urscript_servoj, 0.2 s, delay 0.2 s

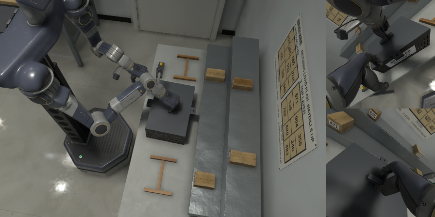R joints -3 36 -41 78 -3 -80 49, 561 1 136, 1 3 -100, 100 -9 1, 13, tips 15 31 125, 24 58 126, 6 59 125, -11 43 55, -22 42 50. L joints 54 11 -92 124 -13 -94 34, 383 83 171, 1 3 -100, -100 3 -1, 57, tips 15 -10 125, 24 -82 125, 6 -83 126, -10 -40 66, -21 -39 59. Torso joints 652. Base. Camera 621 -654 1312, -8 47 -88, 99 17 0
servoj([-0.0499, 0.6370, -0.7133, 1.3657, -0.0571, -1.3947, 0.8581]) # right
rq_move(220) # right
set_thumb([0.015, 0.031, 0.125]) # right
set_index([0.024, 0.058, 0.126]) # right
set_middle([0.006, 0.059, 0.125]) # right
set_ring([-0.011, 0.043, 0.055]) # right
set_little([-0.022, 0.042, 0.050]) # right
servoj([0.9382, 0.1910, -1.5992, 2.1651, -0.2280, -1.6412, 0.5929]) # left
rq_move(104) # left
set_thumb([0.015, -0.010, 0.125]) # left
set_index([0.024, -0.082, 0.125]) # left
set_middle([0.006, -0.083, 0.126]) # left
set_ring([-0.010, -0.040, 0.066]) # left
set_little([-0.021, -0.039, 0.059]) # left
set_torso([0.652])
set_base([0.000, 0.000, 0.0000])

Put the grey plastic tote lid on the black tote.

servoj([-0.0519, 0.6379, -0.7128, 1.3630, -0.0564, -1.3950, 0.8598]) # right
rq_move(190) # right
set_thumb([0.015, 0.024, 0.125]) # right
set_index([0.025, 0.067, 0.126]) # right
set_middle([0.006, 0.066, 0.126]) # right
set_ring([-0.011, 0.043, 0.056]) # right
set_little([-0.022, 0.042, 0.051]) # right
rq_move(160) # left
set_thumb([0.015, -0.021, 0.125]) # left
set_index([0.024, -0.071, 0.125]) # left
set_middle([0.006, -0.071, 0.125]) # left
set_ring([-0.010, -0.041, 0.066]) # left
set_base([0.000, 0.000, -0.0001])
